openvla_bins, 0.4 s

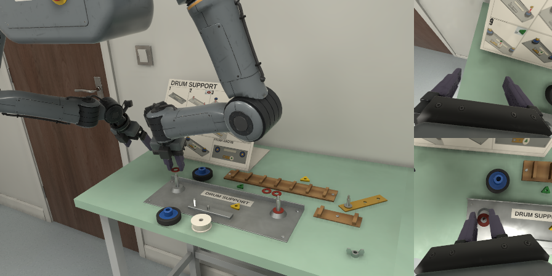R -99 87 1153, 17 71 68, 96 2 -27, 28. L -250 23 1341, 31 54 78, 89 11 -44, 94. Base. Camera 608, -8 -92 -39

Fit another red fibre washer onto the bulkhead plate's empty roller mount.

128 140 133 128 128 128 69 128 128 128 128 128 128 255 128 128 128
